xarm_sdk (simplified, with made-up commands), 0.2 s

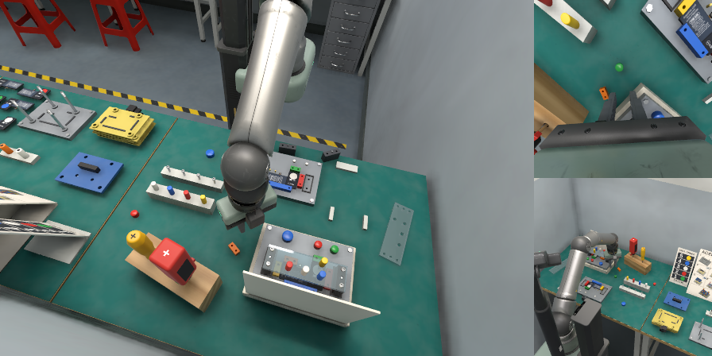R 102 -623 894, 0 0 -100, 72 69 0, 24. Base. Camera 184 -849 1440, -11 55 -83, 97 26 4
arm.set_servo_cartesian([101.9, -622.6, 893.9, -180.0, -0.3, 133.7])
arm.set_gripper_position(183)
base.move(0.0, 0.0, 0.0)

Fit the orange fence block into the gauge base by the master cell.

arm.set_servo_cartesian([83.2, -658.0, 876.9, -180.0, 0.2, 142.2])
base.move(-0.1, 0.0, 0.0)
